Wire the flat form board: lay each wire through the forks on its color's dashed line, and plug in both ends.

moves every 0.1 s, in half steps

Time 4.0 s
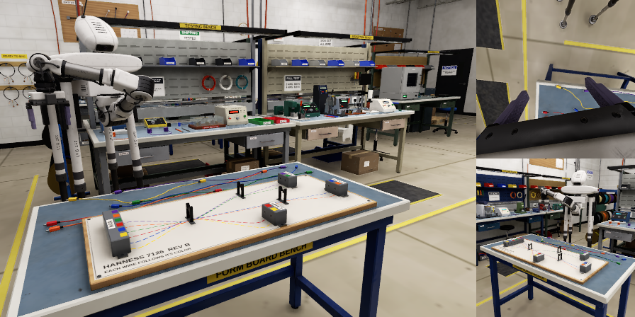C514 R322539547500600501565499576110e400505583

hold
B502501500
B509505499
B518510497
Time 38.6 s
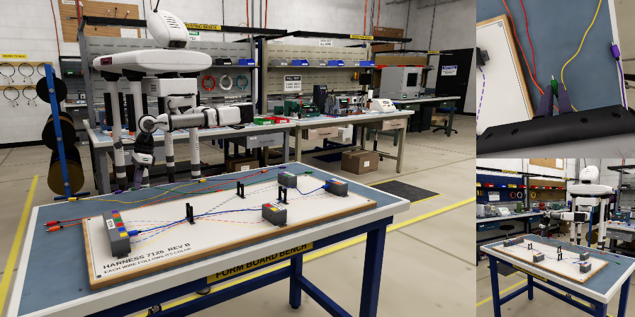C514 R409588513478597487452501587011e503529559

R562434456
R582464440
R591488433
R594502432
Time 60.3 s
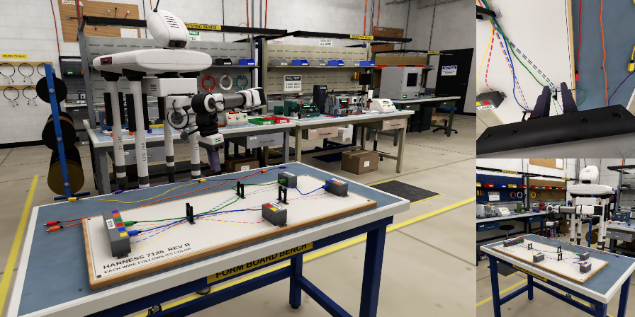C514 R477574513512599506446502584021e516518587

R395500456495498509500
R393502454493498509500
R393502456492498511500
R395500456494498511500
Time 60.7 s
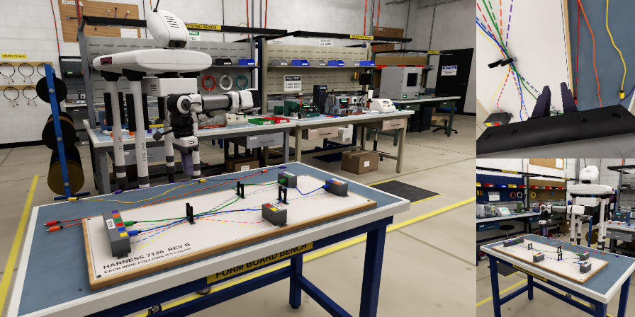C514 R455575503506600502445502583021e509519571

R395500456495496509500e457512430
R393502456493496509500
R393500456493498509500
R395500456493498509500
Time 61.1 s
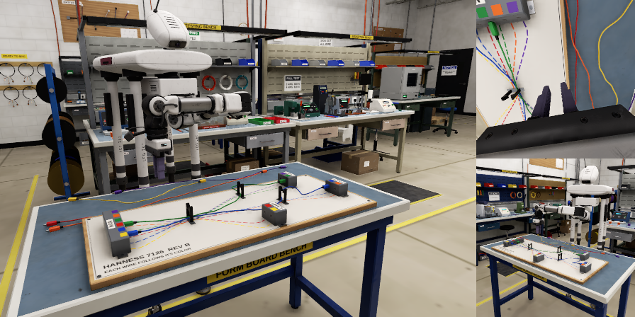C514 R433575494499600498442501582021e499520557

R395500454493498509500
R395500454495498509500
R395500454495498509500
R395502456493496509500
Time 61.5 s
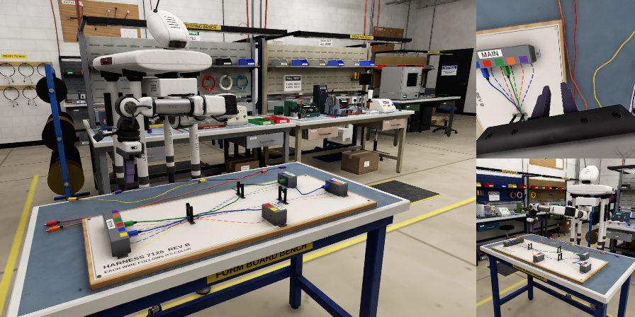C514 R414575485494600495441501581021e485521544

R393500456493496509500
R393500456493498509500
R395500456492498511500
R395502456493498509500
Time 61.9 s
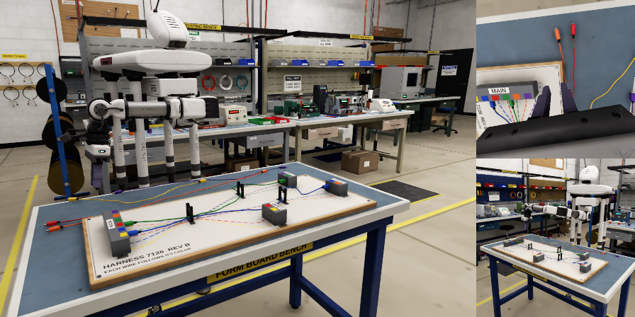C514 R388575475487599489439501579021e469523534

R395502454493498509500
R401516457495498509500
R412540460495498509500
R435568471495498505500
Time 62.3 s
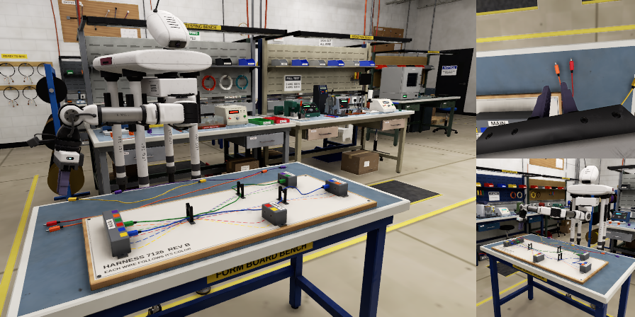C514 R370577467482597486438500578021e451527528

R468588484
R491586495498500502500
R500570498
R502542500
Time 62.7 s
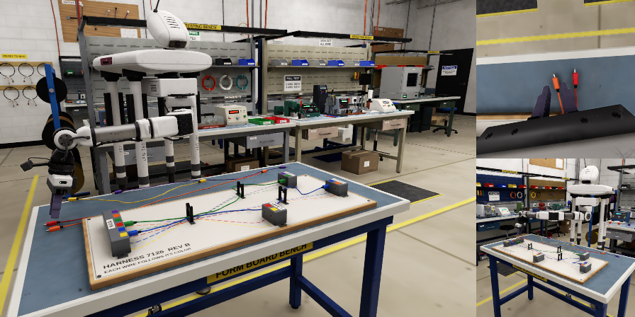C514 R363594463480597484438500578021e448535526

R500518500
R500504500
hold
hold
hold
